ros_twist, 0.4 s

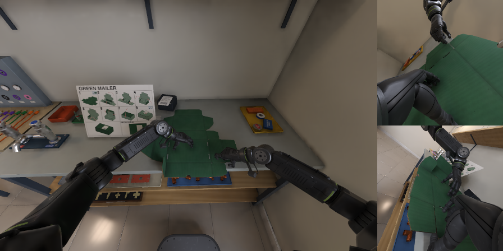R 447 -174 17, 9 17 -98, 46 87 19, 33, tips 13 8 92, 12 70 92, 5 36 63, -8 34 55, -18 33 50. L 542 28 12, 2 -4 -100, -17 98 -4, 81, tips 13 13 102, 18 -89 104, 4 -88 104, -10 -90 102, -23 -87 86. Base. Head 0 45. Camera 130 -2 595, 71 0 -70, 0 -100 0

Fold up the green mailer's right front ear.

right_twist: {linear: {x: 0.000, y: 0.001, z: -0.001}, angular: {x: 0.00, y: 0.00, z: 0.00}}
right_gripper: {position: 0.033}
right_thumb: {thumb_x: 0.000, thumb_y: 0.000, thumb_z: 0.000}
right_index: {index_x: 0.000, index_y: 0.000, index_z: 0.000}
right_middle: {middle_x: 0.000, middle_y: 0.000, middle_z: 0.000}
right_ring: {ring_x: 0.000, ring_y: 0.000, ring_z: 0.000}
right_little: {little_x: 0.000, little_y: 0.000, little_z: 0.000}
left_twist: {linear: {x: 0.001, y: 0.001, z: -0.001}, angular: {x: 0.00, y: 0.00, z: 0.00}}
left_gripper: {position: 0.081}
left_thumb: {thumb_x: 0.000, thumb_y: -0.007, thumb_z: 0.001}
left_index: {index_x: 0.000, index_y: 0.000, index_z: 0.000}
left_middle: {middle_x: -0.001, middle_y: -0.007, middle_z: 0.001}
left_ring: {ring_x: 0.000, ring_y: 0.000, ring_z: 0.000}
left_little: {little_x: 0.000, little_y: 0.000, little_z: 0.000}
cmd_vel: {linear: {x: 0.000, y: 0.000}, angular: {z: 0.000}}
head: {pan: 0.00, tilt: 0.00}
